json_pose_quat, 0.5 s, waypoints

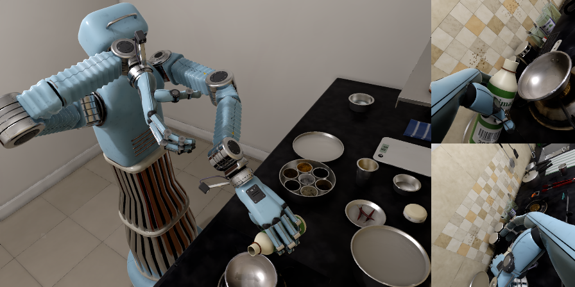R 499 -154 1341, 79 56 -26, 45 -80 -39, 108, tips 16 23 126, 25 155 127, 7 155 127, -11 156 122, -28 156 103. L 703 -149 1038, 11 15 -98, -92 38 -5, 42, tips 16 -62 128, 24 -117 128, 6 -123 127, -12 -126 123, -28 -120 106. Camera 935 -594 1730, -52 61 -60, 80 59 -10
{"right": {"position": [0.499, -0.154, 1.341], "rotation": [0.303, -0.788, -0.081, -0.529], "gripper": 0.108, "thumb": [0.016, 0.023, 0.126], "index": [0.025, 0.155, 0.127], "middle": [0.007, 0.155, 0.127], "ring": [-0.011, 0.156, 0.122], "little": [-0.028, 0.156, 0.103]}, "left": {"position": [0.703, -0.149, 1.038], "rotation": [0.090, -0.554, 0.827, 0.033], "gripper": 0.042, "thumb": [0.016, -0.062, 0.128], "index": [0.024, -0.117, 0.128], "middle": [0.006, -0.123, 0.127], "ring": [-0.012, -0.126, 0.123], "little": [-0.028, -0.120, 0.106]}}

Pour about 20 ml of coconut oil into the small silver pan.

{"right": {"position": [0.498, -0.154, 1.342]}, "left": {"position": [0.703, -0.149, 1.037], "rotation": [0.103, -0.553, 0.826, 0.041], "gripper": 0.027, "thumb": [0.016, -0.079, 0.125], "index": [0.024, -0.101, 0.125], "middle": [0.006, -0.112, 0.125], "ring": [-0.011, -0.121, 0.122], "little": [-0.028, -0.118, 0.106]}}
